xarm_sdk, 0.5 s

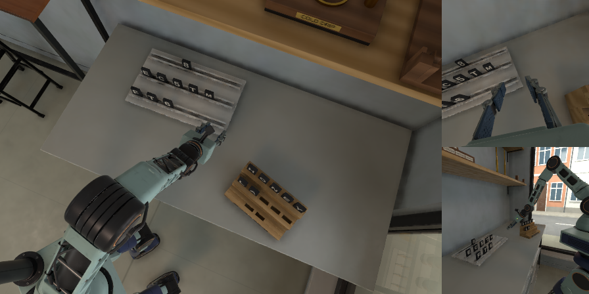R 582 253 153, 60 34 -72, 50 -87 0, 54. Base. Camera 408 -64 1147, 16 24 -96, 86 -51 1
arm.set_servo_cartesian([581.5, 253.1, 153.1, 179.7, -43.6, 30.0])
arm.set_gripper_position(332)
base.move(0.0, 0.0, 0.0)

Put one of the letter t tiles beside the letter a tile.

arm.set_servo_cartesian([599.6, 376.7, 139.5, 180.3, -41.6, 35.3])
